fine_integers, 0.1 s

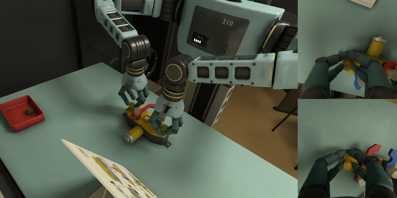R 380 -123 75, -8 -2 -100, -28 96 0, 3, tips 19 -11 130, 19 8 129, -19 17 130, -19 -16 130. L 417 43 75, 8 3 -100, 28 -96 0, 0, tips 19 7 126, 19 -3 124, -19 -15 130, -19 15 130. Base. Camera 796 229 524, -65 -45 -62, -64 76 12
38011,-12327,7452,4263,-30299,115,341,1857,-1137,13006,1857,824,12915,-1857,1698,13039,-1857,-1637,13036,41682,4343,7488,-30934,-4345,-1256,0,1856,702,12587,1857,-270,12416,-1857,-1453,12985,-1857,1527,12996,0,0,0

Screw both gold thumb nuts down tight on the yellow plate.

38017,-12323,7437,4252,-30299,120,0,1857,163,12306,1857,-1076,11815,-1857,-702,11939,-1857,763,11936,41672,4354,7531,-30938,-4326,-1246,0,1856,-298,12087,1857,1330,11416,-1857,1647,11185,-1857,-1573,11196,-1,-2,0
